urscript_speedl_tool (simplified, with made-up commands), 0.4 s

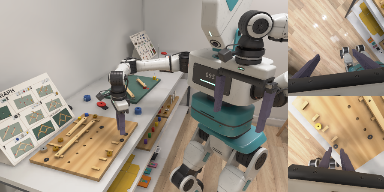R -116 584 867, 0 100 1, -36 -1 93, 32. L 265 335 555, 0 100 0, -57 0 82, 128. Base. Camera 1442, -1 43 90, 100 2 0

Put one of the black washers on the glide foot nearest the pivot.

right: speedl(in_tool([0.002, -0.004, 0.005, 0.00, 0.00, -0.02]), a=5)
right: rq_move(192)
left: speedl(in_tool([0.000, 0.000, 0.000, 0.00, 0.00, 0.00]), a=5)
left: rq_move(0)
set_base([0.000, 0.000, 0.000])
